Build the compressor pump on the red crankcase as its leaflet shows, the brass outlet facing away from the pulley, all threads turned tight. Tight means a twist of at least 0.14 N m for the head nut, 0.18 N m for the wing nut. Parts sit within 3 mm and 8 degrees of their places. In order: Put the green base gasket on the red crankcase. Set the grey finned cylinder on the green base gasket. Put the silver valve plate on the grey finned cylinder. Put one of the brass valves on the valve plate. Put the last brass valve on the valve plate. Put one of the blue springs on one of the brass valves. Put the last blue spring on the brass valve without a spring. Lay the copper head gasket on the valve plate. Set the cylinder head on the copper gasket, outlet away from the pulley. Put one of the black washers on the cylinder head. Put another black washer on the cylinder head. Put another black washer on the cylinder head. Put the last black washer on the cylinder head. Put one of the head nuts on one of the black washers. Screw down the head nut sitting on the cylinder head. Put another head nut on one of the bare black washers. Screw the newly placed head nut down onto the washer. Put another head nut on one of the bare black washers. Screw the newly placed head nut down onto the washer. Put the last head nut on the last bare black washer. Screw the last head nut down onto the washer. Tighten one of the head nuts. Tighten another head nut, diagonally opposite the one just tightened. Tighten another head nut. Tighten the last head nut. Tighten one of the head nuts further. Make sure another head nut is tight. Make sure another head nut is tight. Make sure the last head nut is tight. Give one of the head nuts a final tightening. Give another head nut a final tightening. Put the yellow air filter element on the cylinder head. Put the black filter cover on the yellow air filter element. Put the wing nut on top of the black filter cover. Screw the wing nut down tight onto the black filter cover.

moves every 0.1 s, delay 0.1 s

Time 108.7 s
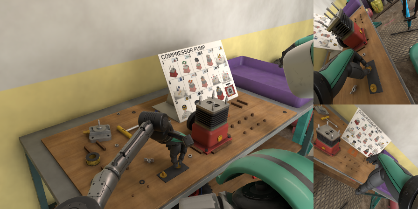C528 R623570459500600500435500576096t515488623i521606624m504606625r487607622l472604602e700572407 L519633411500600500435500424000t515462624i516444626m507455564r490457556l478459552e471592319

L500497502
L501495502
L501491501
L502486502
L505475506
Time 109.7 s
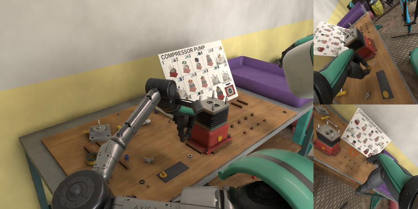C528 R623570459500600500435500576096t515488623i521606624m504606625r487607622l472604602e700572407 L526607418500600500434500425000t515462624i516444626m507455564r490457556l478459552e473586334

L519450521500501500500
L520451521500501500500
L524456525500501500500
L529464530500502500500e519476532
L534481537500502500500e522481531
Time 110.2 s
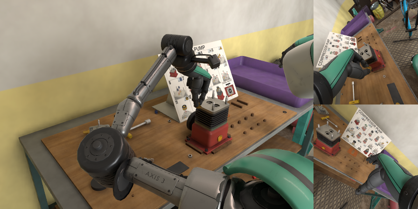C528 R623570459500600500435500576096t515488623i521606624m504606625r487607622l472604602e700572407 L537583430500600499432500427000t515462624i516444626m507455564r490457556l478459552e482574354

L537497540500502500500
L535510538
L529517532501501500500
L519522522501501500500
L511524514501501500500
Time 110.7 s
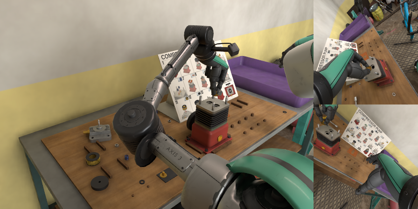C528 R623570459500600500435500576096t515488623i521606624m504606625r487607622l472604602e700571406 L553586445500600499430499429000t515462624i516444626m507455564r490457556l478459552e495572368

L504523507
L502518504
L500511502
hold
hold
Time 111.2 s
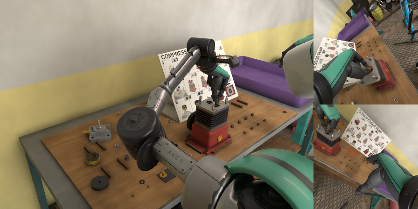C528 R623570459500600500435500576096t515488623i521606624m504606625r487607622l472604602e700571406 L554593447500600500429500429000t515462624i516444626m507455564r490457556l478459552e495576368

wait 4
L501502502
L502504502
L502506502
L501507503
L500507503
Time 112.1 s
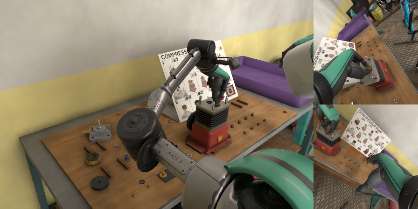C528 R623570459500600500435500576096t515488623i521606624m504606625r487607622l472604602e700571406 L554595447500600500429500429000t515462624i516444626m507455564r490457556l478459552e494577368

L500506502
L501505502
hold
L501502502
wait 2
Lt501496499i501504499
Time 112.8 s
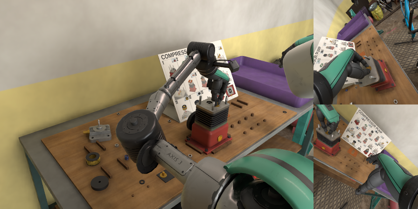C528 R623570459500600500435500576096t515488623i521606624m504606625r487607622l472604602e700571406 L554596447500600500430500429000t515462625i516444626m507455564r490457556l478459552e494578368

Lt501500500i500501500
Lt500501500i500499500
Lt500502500i500498500
Lt500502500i500497500
Lt500503500i499496500
Lt500505500i499493500m500500502r500501502l500501502
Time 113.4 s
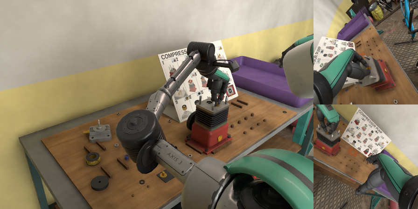C528 R623570459500600500435500576096t515488623i521606624m504606625r487607622l472604602e700571406 L554596447500600500430500429001t515465625i516444625m507455564r490457556l478459552e494578368

Lt501505500i499492500m500501506r501503504l501503503
L500502502t500505499i499493500m500501504r500502506l501502505
Lm500503505r500501504
Lt500501500m500501504
Lt500499501i499498501m500501504r500500502l500500502
